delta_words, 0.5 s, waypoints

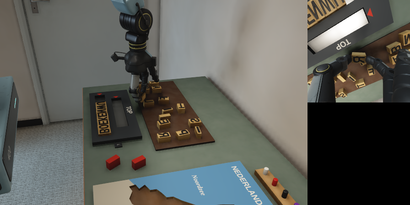R -46 472 900, 3 100 7, 30 -8 95, 36, tips 0 -31 176, 30 110 169, 0 29 178, -30 111 168. Camera 536, 0 50 87, 100 -1 0

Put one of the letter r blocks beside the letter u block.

R left 57 away 7 tipaway 2 ccw 49 tipleft 1 close 15t500504499i500505496m500494498r500503497
